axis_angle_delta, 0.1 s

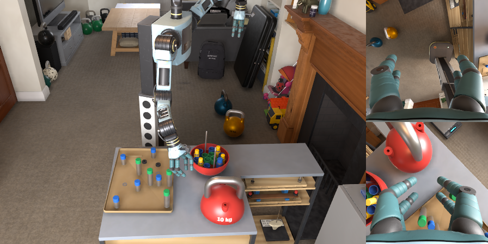R 313 -660 180, 44 -19 -88, -38 -92 0, 38, tips 19 -27 131, 19 27 131, -19 27 131, -19 -27 131. L 366 271 546, 0 0 -100, 0 -100 0, 112, tips 19 66 131, 19 -66 131, -19 -66 131, -19 66 131. Base. Camera 601 -1674 1158, -24 80 -56, 95 30 2

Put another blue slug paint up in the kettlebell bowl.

right position: -6.7 2.5 -1.8; rotation: 0.00 -0.02 1.00 18.5; gripper: 3.7; thumb: 0.0 0.1 0.0; index: 0.0 -0.1 0.0; middle: 0.0 0.0 0.0; ring: 0.0 0.0 0.0
left position: 0.0 0.0 0.0; rotation: 0.19 -0.98 -0.08 0.1
base: 0.0 0.0 0.0
